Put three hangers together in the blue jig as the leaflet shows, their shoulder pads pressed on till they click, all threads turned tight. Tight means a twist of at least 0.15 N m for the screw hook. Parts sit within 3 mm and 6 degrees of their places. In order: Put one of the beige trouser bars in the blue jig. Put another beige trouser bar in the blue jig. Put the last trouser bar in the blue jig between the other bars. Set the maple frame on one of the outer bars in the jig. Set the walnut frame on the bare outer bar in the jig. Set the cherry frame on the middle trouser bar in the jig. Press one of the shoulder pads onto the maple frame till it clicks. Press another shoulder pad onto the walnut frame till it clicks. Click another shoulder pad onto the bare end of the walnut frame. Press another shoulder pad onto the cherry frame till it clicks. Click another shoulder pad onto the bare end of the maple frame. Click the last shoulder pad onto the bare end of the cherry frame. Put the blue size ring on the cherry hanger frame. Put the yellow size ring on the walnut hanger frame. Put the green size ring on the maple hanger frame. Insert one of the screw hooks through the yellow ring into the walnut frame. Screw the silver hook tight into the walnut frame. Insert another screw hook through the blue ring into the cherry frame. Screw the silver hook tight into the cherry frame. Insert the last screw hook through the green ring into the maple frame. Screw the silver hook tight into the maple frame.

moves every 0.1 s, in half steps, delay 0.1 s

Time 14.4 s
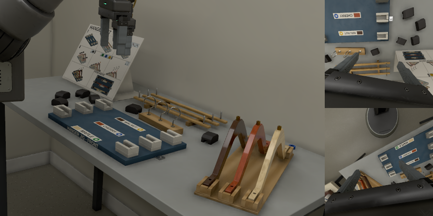C517 R471547527500600500455500589110e484461465 L467571646500600500454500589110e407486653

hold
R506502499500506500500
R514504498500514500500
R529506497500524500500
R539508494500534500500
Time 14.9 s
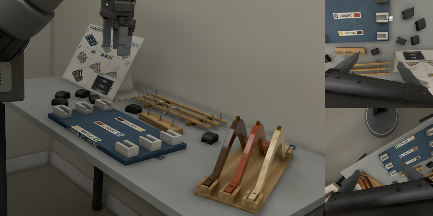C517 R473548526500600500460500592110e485462465 L467571646500600500454500589110e407486653

R548510492500540500500
R550512492500544500500
R552512492500544500500
R552512492500544498500
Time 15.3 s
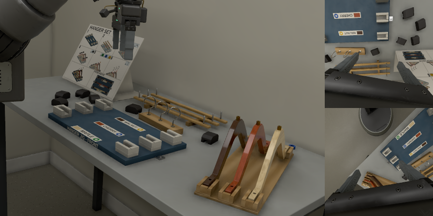C517 R482550525499600500485500599110e488464463 L467571646500600500454500589110e407486653

R552512492500544498500
R552512492500544498500e511512494
R554512492500544500500e511512496
R552512492500544500500
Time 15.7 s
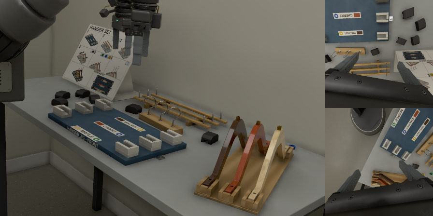C517 R492552524500600500514500599110e491468462 L467571646500600500454500589110e407486653

R550512492500544500500
R548512492500542498500
R541510495500536498500
R533508495500528498500
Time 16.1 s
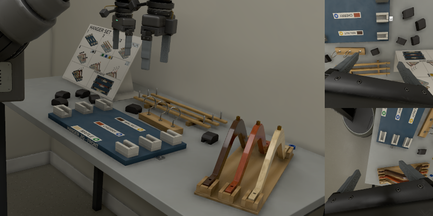C517 R502555522500600500544500590110e494471461 L467571646500600500454500589110e407486653

R519504497500518500500
R508502499
hold
hold
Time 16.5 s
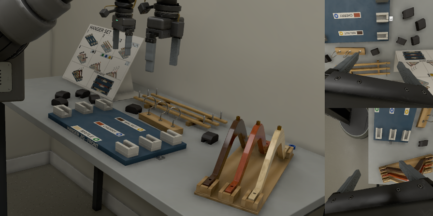C517 R505555522500600500551500586110e495472461 L467571646500600500454500589110e407486653

hold
B504500500
B515500500
B529500500
B543500500
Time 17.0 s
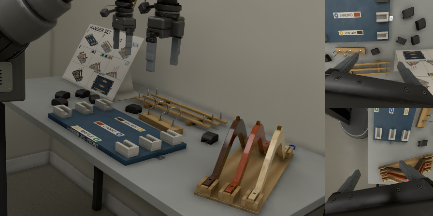C517 R506555522500600500551500586110e497472462 L468570647501600500454500589110e409486654

B554500500
B561500501
B563500501
B561500501
